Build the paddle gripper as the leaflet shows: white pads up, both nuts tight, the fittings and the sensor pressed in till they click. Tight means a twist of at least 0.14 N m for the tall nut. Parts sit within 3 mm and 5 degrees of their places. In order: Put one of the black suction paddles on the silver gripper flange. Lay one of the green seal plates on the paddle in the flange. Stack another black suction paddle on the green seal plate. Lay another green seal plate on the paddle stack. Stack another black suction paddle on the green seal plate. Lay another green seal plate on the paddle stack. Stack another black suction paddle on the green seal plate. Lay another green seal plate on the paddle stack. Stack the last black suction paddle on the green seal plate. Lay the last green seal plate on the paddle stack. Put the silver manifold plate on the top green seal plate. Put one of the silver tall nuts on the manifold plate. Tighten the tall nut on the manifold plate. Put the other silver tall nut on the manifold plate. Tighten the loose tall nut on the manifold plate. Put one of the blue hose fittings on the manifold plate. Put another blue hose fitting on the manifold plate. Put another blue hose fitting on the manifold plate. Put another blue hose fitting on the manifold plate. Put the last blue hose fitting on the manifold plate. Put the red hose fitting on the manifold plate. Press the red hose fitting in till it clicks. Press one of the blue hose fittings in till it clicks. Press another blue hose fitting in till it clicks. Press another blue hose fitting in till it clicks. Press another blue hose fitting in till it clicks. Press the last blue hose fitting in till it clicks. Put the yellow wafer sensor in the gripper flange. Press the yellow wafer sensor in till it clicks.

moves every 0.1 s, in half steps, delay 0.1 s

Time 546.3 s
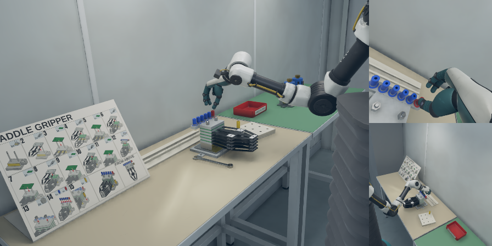C520 R525595572488598513434482573030t537536623i525583627m506579629r490538571l479538561e617582522

Rt513557457i501547474m498557479r493598526l482571531
Rt491543466m498536477r495589490l482576507
Rt491522481i500508492r499547476l487550487
Rt493507495i498497503m499504496r500514487l496515490
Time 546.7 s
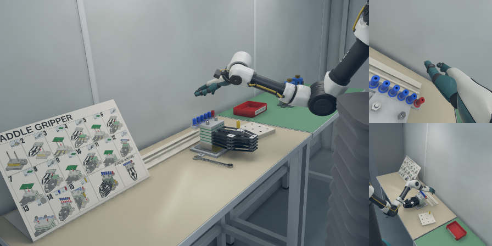C520 R525595572488598513434483573030t562599577i527641600m505648608r482637606l461610596e617582522

Rt498491506i492472521m499476515r501489508l499500500
Rt492477513i489439529m500422515r503445521l503476512
Rt482463511i494418519m502401478r506407497l513436503
Rt470456500i499435505m502427455r506416457l517429475
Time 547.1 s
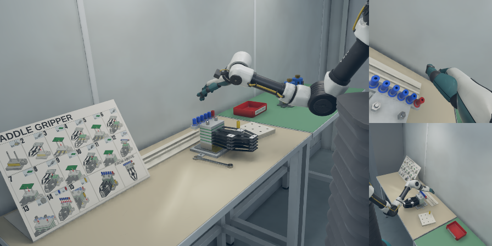C520 R525595572488598513434482573000t554587586i517599625m504595625r484606619l461601600e617582522

Rt472464494i500468497m502471460r505454451l512452459
Rt482478496i499492498l507485467
Rm500498493l503498486
Rt496496498i500496499r500500495l501500495
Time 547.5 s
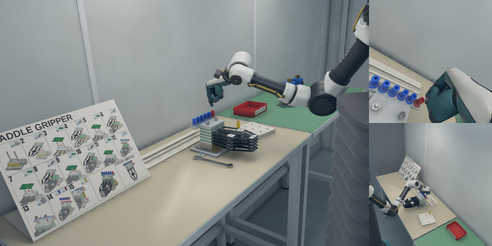C520 R525595572488598513434482573000t524547582i516552626m506544579r490539571l477539563e617582522

R500504497500502500500i501496499m500499498r500501496
R500514497i501496499m500500499
R500520497
R502518496i500499500
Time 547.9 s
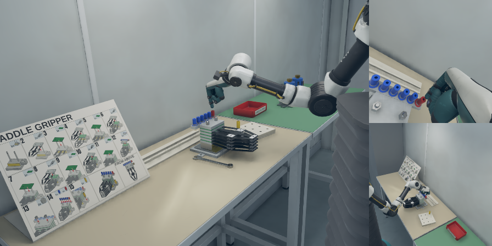C520 R525597572488598513435483574000t521544581i517548625m506543575r490540567l477539560e617582522

R502518496503500500500
R503522498
R503520498
hold
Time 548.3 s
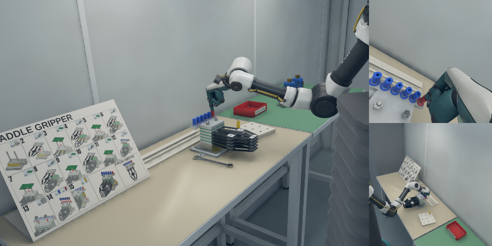C520 R525600572487598515435480573000t521544581i517548625m506544574r490540567l477539560e618583520

hold
hold
R506528501
R508536501
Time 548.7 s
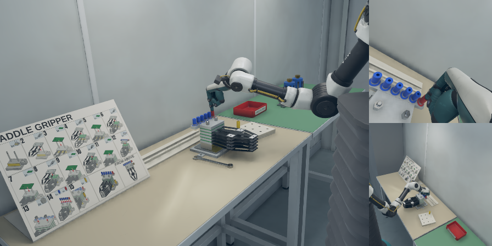C520 R525600572487598515435480573000t521544581i517548625m506544574r490540567l477539560e618583520

R510540500
R510544500
R510546500
hold
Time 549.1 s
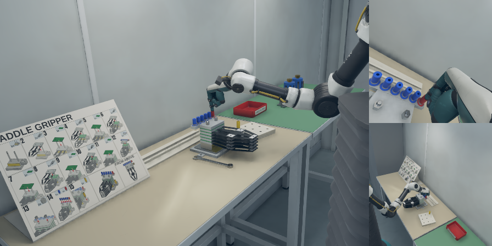C520 R525600572485598516435478573000t521544580i517548625m506544574r490540567l477539560e619583521

hold
hold
R506526501
R504506499
R502492499
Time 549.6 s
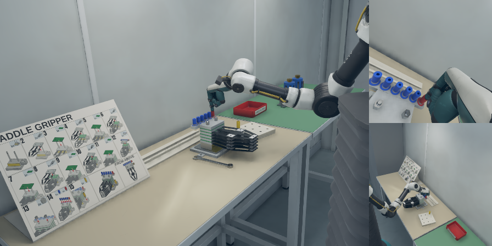C520 R525600572485598515435479573000t521544580i517548625m506544574r490540567l477539560e619583521

R498480497
R484476479i499500500
R474480462
R479494466499498498500
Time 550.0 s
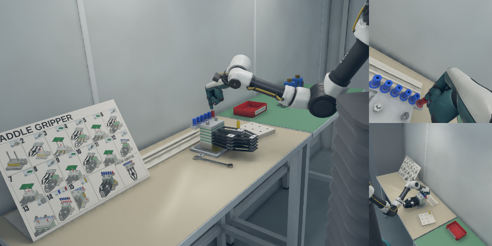C520 R523598571488598514435482574000t521544580i517548624m506544574r490540567l477539560e617583520

R489502483
R500510497500500500500i500501500
R503514500i500501500
R506518501i500501500
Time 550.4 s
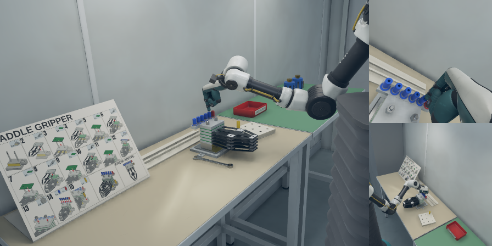C520 R521599567489598514434482573000t521544580i517547624m506544574r490540567l477539560e613583516

R504520499i500502501
R508526497t500501500i500502501
R509536498
R510544500i499502501
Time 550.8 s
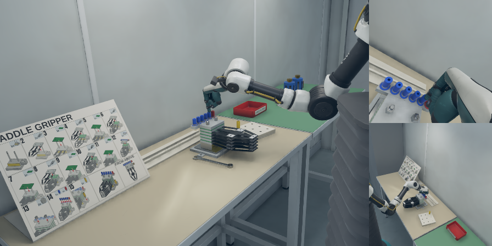C520 R521600568486598515435480573000t521544580i518547624m506544574r490540567l477539560e614584516

R508546501
R507548500
Ri499503501
hold
hold
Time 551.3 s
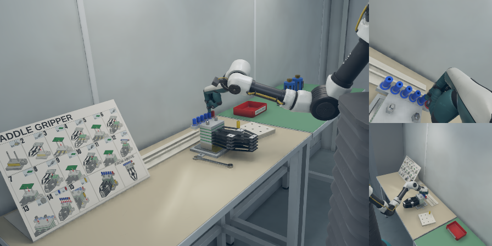C520 R521600568484598516435478573000t521544580i517547624m506544574r490540567l477539560e616584516

R504526499i499504501
R502508499
R498492501i499504501
R495480496
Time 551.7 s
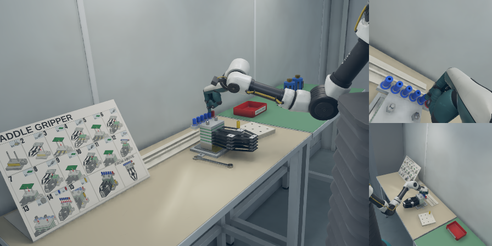C520 R521600568487598514435481573000t521544580i517547624m506544574r490540567l477539560e615584516

R484476479
R474480460i500502501
R478492464i500501500
R489502483i500499500
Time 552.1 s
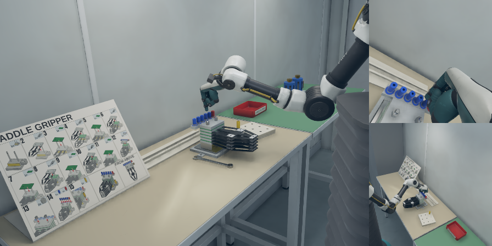C520 R518597564488598514435482573000t521544580i517549625m506544574r490540567l477539560e610583513

R500510500i500499500
R504514502
R506518501
R506520498
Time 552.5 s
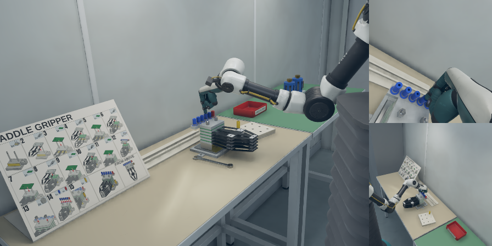C520 R517600563488598514435482573000t521544580i517547624m506544574r490540567l477539560e609583511

R508528497
R508536497
R509544498i500501500
R509548498
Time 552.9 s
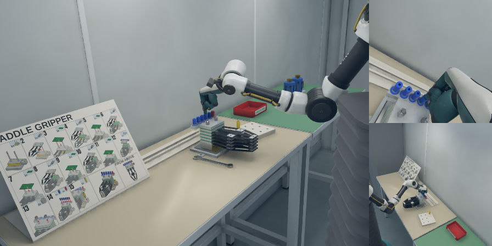C520 R517600563486598515435479573000t521544580i517548625m506544574r490540567l477539560e611584511

hold
hold
R505526496
R502506496
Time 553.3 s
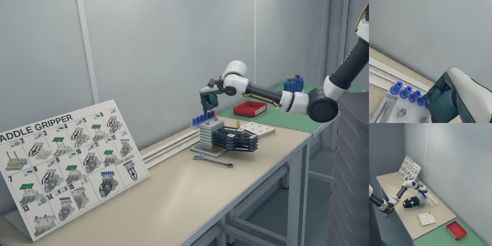C520 R517600563484598516435478573000t521544580i517547624m506544574r490540567l477539560e611584512

R500492497
R496480495
R486476478
R474480462i500501500
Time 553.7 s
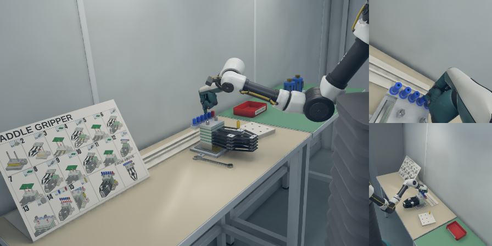C520 R517599563488598514435482574000t521544580i518546624m506544574r490540567l477539560e610584512

R478492464
R489502483i500501500
R500508497i500501500
R504514502
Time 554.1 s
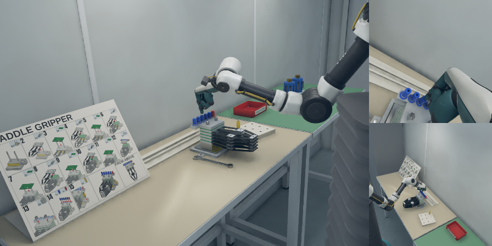C520 R513598558489598514435482573000t521544580i518546624m506544574r490540567l477539560e605583507

R506518501i500501500
R506520498
R506526495i499503501
R508536497i499504501
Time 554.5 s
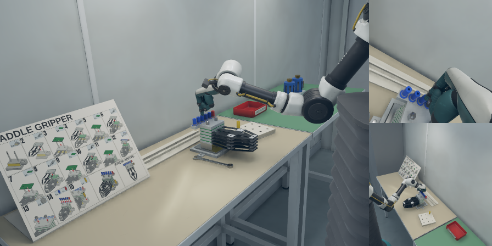C520 R513600559487598514435481573000t521544580i518545623m506544574r490540567l477539560e606583507

R509544498
R510550500i499502501
Ri499501501
R507550500i499502501
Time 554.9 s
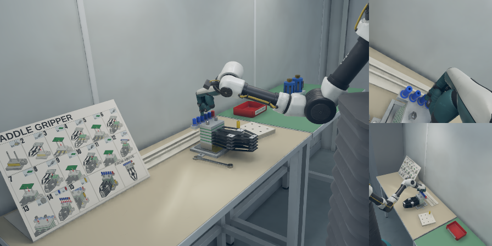C520 R514600558484598515435478573000t521544580i518546624m506544574r490540567l477539560e607584507

Ri499503501
Ri499504501
hold
R506540498i499505502
R503518498i499503501
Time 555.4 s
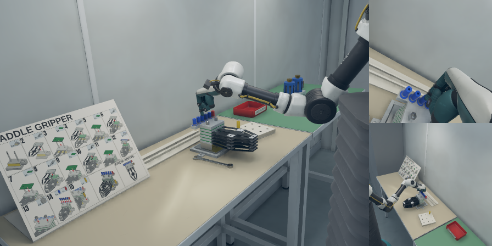C520 R513600559484598515435478573000t521544580i518546624m506544574r490540567l477539560e607584507

R500500497i499504501
R499486498i499502501
R491480489i499503501
R477478470i500500501
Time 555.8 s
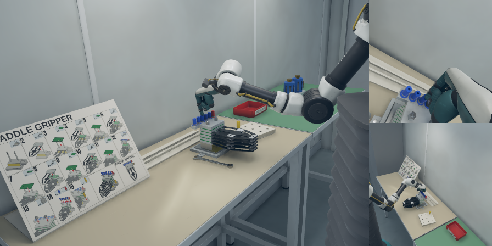C520 R514600559488598513435482574000t521544580i517548624m506544574r490540567l477539560e606583507

R475486461
R485496474
R495506491i500499500
R503512500
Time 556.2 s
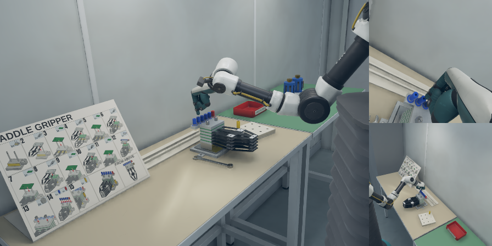C520 R509597554489598514435482573000t521544580i517548625m506544574r490540567l477539560e602582503

R506516501
R504518499
R505524496
R508534497
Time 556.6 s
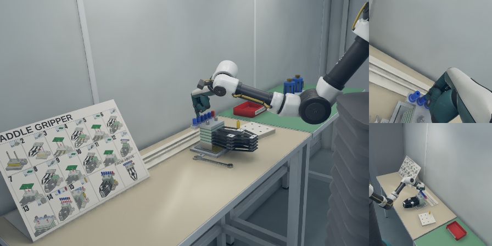C520 R509600554488598514435481573000t521544580i517547624m506544574r490540567l477539560e602582503

R509540495
R509548498
R509550498
hold
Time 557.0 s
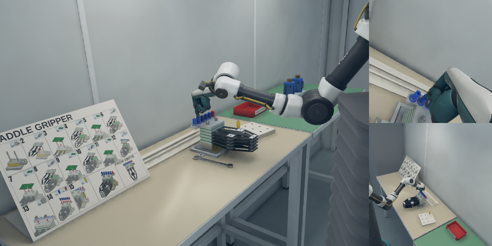C520 R509600554485598515435479573000t521544580i517548625m506544574r490540567l477539560e604583503

hold
hold
R504528499
R502508499
R499494498
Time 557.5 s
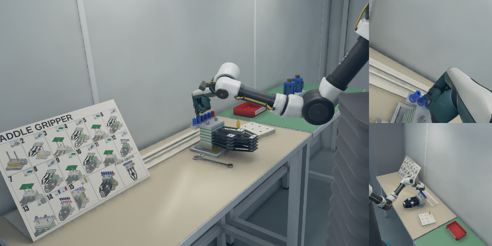C520 R510600554485598515435479573000t521544580i517548625m506544574r490540567l477539560e604583503

R496482495
R486478478
R475480464
R479492466
